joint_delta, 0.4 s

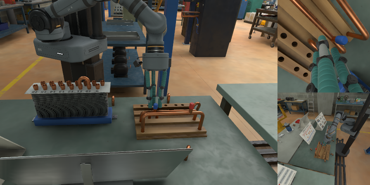R joints -37 -64 56 72 -39 56 -18, 185 596 88, 28 16 -95, 83 46 32, 28. Torso joints 756. Base. Camera 773 774 483, -80 -34 -49, -41 91 3

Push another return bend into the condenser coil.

R507486540499497458533500 B500500500
